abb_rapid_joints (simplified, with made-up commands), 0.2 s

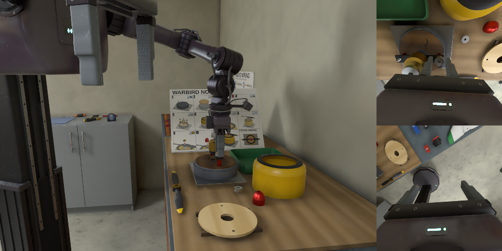R joints -22 134 25 119 -64 32 145, 421 -292 370, 0 0 -100, 0 -100 0, 110. L joints 68 49 -89 98 -77 -16 156, 446 219 114, 0 0 -100, 32 -95 0, 32. Torso joints 903. Base. Camera 592 -578 374, -29 93 -21, 95 30 -1
T_ROB_R: MoveAbsJ [-22.1,134.3,25.4,119.2,-64.3,32.5,145.4], v10, fine, tool0;
T_ROB_R: g_MoveTo 110.0;
T_ROB_L: MoveAbsJ [68.5,48.5,-89.0,98.1,-76.7,-16.4,156.3], v10, fine, tool0;
T_ROB_L: g_MoveTo 32.0;
Set_torso [902.8];
Set_base [0.0,0.0,0.0];

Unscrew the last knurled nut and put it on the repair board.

T_ROB_L: MoveAbsJ [68.4,48.4,-89.1,98.0,-76.6,-16.4,156.3], v10, fine, tool0;
T_ROB_L: g_MoveTo 37.6;
